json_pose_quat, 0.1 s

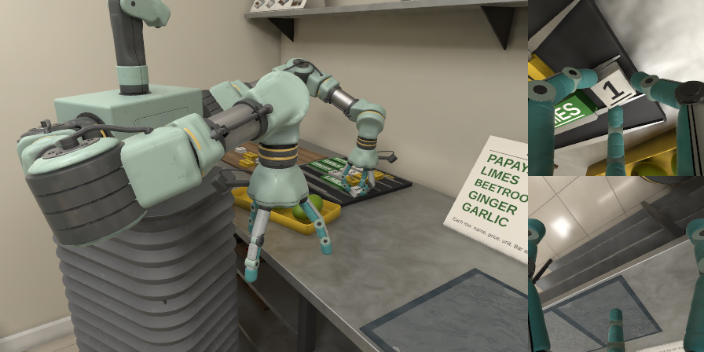R 440 -109 188, 0 0 -100, 0 100 0, 142, tips 0 -82 147, 71 41 147, -71 41 147. L 392 549 42, -11 7 -99, 83 -54 -13, 41, tips 0 26 146, 27 -15 146, -25 -15 146. Base. Camera 691 -592 523, -46 81 -36, 87 49 0
{"right": {"position": [0.440, -0.109, 0.188], "rotation": [0.001, -0.001, -1.000, 0.000], "gripper": 0.142, "thumb": [0.000, -0.082, 0.147], "index": [0.071, 0.041, 0.147], "middle": [-0.071, 0.041, 0.147]}, "left": {"position": [0.392, 0.549, 0.042], "rotation": [0.057, -0.878, -0.475, 0.031], "gripper": 0.041, "thumb": [0.000, 0.026, 0.146], "index": [0.027, -0.015, 0.146], "middle": [-0.025, -0.015, 0.146]}, "base": [0.000, 0.000, 0.000]}

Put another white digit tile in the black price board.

{"right": {"position": [0.440, -0.110, 0.188]}, "left": {"position": [0.384, 0.556, 0.045], "rotation": [0.124, -0.871, -0.471, 0.067], "gripper": 0.052, "thumb": [0.000, 0.034, 0.146], "index": [0.032, -0.019, 0.146], "middle": [-0.031, -0.018, 0.146]}}
